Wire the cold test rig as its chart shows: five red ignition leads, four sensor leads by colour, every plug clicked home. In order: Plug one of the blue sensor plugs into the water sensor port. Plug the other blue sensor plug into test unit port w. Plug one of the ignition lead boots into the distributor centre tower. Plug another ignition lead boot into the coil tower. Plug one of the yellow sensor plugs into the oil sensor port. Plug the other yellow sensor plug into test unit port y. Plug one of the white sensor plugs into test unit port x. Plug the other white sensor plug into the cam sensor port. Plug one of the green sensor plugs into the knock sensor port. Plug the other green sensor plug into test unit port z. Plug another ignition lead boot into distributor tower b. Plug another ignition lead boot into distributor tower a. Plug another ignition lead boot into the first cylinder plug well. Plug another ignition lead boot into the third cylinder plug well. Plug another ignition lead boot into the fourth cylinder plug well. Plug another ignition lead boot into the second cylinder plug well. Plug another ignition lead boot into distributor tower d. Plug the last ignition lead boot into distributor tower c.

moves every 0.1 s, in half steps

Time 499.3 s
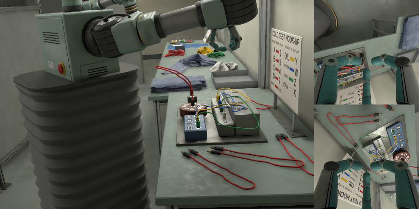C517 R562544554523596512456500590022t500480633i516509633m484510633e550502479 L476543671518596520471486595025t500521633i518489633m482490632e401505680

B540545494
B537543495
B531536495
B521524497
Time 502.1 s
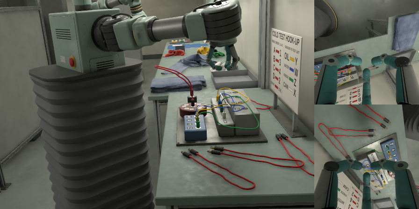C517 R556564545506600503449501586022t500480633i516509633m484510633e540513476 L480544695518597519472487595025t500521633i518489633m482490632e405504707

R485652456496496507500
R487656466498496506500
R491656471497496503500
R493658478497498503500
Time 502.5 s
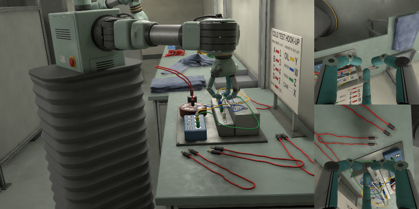C517 R554589539502600501447500585022t500480633i516509633m484510633e536522471 L480543695518597519472487595025t500521633i518489633m482490632e405504707

R494658482497498503500
R495660488
R495656490
R495632493500498500500
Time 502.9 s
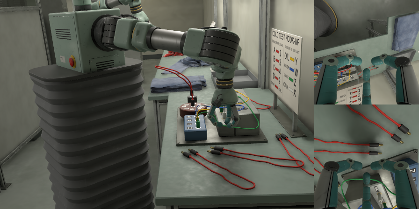C517 R554612537500600500446500584022t500480633i516509633m484510633e537530473 L480544695518597519472487595025t500521633i518489633m482490632e405504707

R495600496e513534524
R497558497
hold
hold
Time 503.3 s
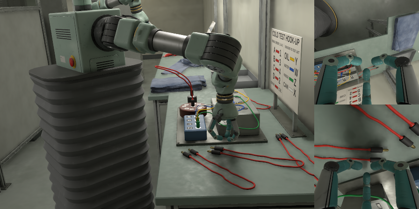C517 R554626537500600500446500584022t500480633i516509633m484510633e539535476 L480544695518597519472487595025t500521633i518489633m482490632e405504707

hold
R497498500
hold
R503504490500502500500
R513512472500506500500
R523520451500510500500
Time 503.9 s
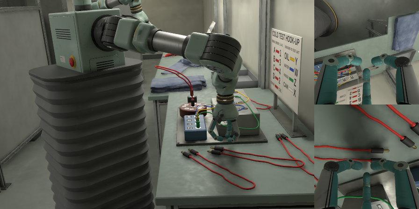C517 R554626536500600500446500584022t500480633i516509633m484510633e538535476 L480544695518597519472487595025t500521633i518489633m482490632e405504707

R526526441500512500500
R530528436500512500500
R530528436500512500500
R526530448501510498500
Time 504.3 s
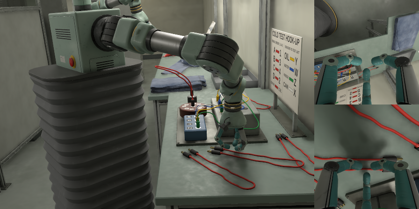C517 R559631526500600500452500588022t500480633i516509633m484510633e536534472 L480543695518597519472487595025t500521633i518489633m482490632e405504707

R516534466
R504532485
R500528497
R499518502t500506500i495498500m504497500
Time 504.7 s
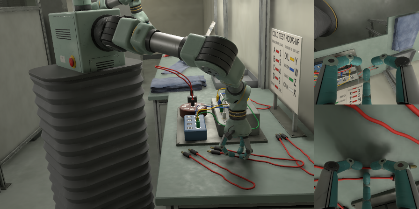C517 R562637522500600500454500589022t500480633i516509633m484510633e535536472 L480544695518597519472487595025t500521633i518489633m482490632e405504707

R500510503
R500504503t500505500i495498500m504497500
R500502506t500504500i495497500m505498500
R500500506t500504500m505498500
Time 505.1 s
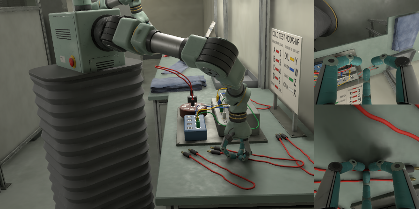C517 R562639523500600500454500589010t500487633i511507633m488507633e536537473 L480544695518597519472487595025t500521633i518489633m482490632e405504707

Rt500502499i497498498m503498498
R499494502t500505496i492495494m508496494
R499484502t500509493i487493490m513493490
R504470493500496500500t500509494
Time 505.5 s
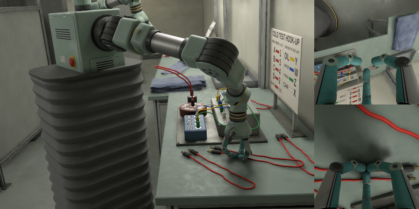C517 R562638523500600500454500589004t500490632i508504631m490505632e536537473 L480544695518597519472487595025t500521633i518489633m482490632e405504707

R515458476500486500500
R525464458500478500500
R535484446500472500500m512493491
R534508448500472500500
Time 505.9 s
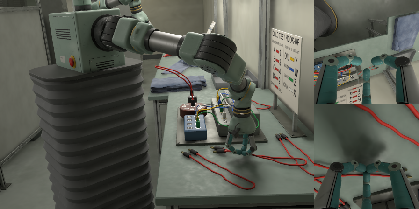C517 R566633518500600500446500584003t500490632i507503631m491505632e534534470 L480544695518597519472487595025t500521633i518489633m482490632e405504707

R525524461500478500500t500508495i490495493
R514524478500486500500t500506495i492496494m510494492
R505516491t500498498i500501498m502499497 L497498500
Rt500490500i509506501m493504500
